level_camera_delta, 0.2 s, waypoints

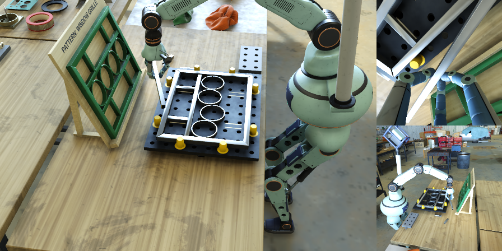R -138 989 1412, 0 100 0, -98 0 -18, 10, tips 0 -18 147, 6 8 143, -6 8 143. Base. Camera 1098, 0 67 75, 100 1 0

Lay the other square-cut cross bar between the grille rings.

R523499490500477500490t500517492i491490493m509490493 B500500500
